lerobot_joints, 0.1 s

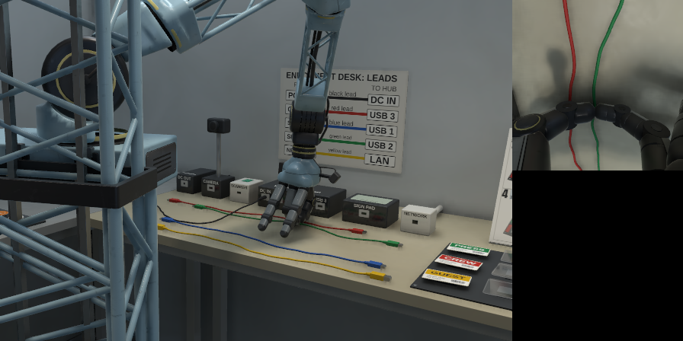R joints 60 55 38 111 -53 35 -148, 576 -295 9, -1 6 -100, -94 34 3, 0, tips 0 -15 158, 30 122 160, 0 5 161, -30 125 157. Torso joints 547. Camera -802 -481 419, 96 21 -19, 21 -98 2
{"j1.pos": 60.5, "j2.pos": 54.7, "j3.pos": 37.6, "j4.pos": 111.4, "j5.pos": -52.9, "j6.pos": 35.2, "j7.pos": -148.4, "grip.pos": 0, "thumb_x.pos": 0.0, "thumb_y.pos": -14.7, "thumb_z.pos": 157.8, "index_x.pos": 30.3, "index_y.pos": 121.7, "index_z.pos": 159.8, "middle_x.pos": 0.0, "middle_y.pos": 5.0, "middle_z.pos": 160.8, "ring_x.pos": -30.3, "ring_y.pos": 124.8, "ring_z.pos": 156.9, "t1.pos": 547.0}

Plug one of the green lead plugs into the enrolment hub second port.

{"j1.pos": 61.9, "j2.pos": 53.8, "j3.pos": 37.8, "j4.pos": 112.7, "j5.pos": -52.7, "j6.pos": 35.0, "j7.pos": -149.1, "grip.pos": 0, "thumb_x.pos": 0.0, "thumb_y.pos": -13.7, "thumb_z.pos": 156.6, "index_x.pos": 30.3, "index_y.pos": 125.5, "index_z.pos": 155.9, "middle_x.pos": 0.0, "middle_y.pos": 3.4, "middle_z.pos": 160.2, "ring_x.pos": -30.3, "ring_y.pos": 126.9, "ring_z.pos": 154.8, "t1.pos": 547.1}
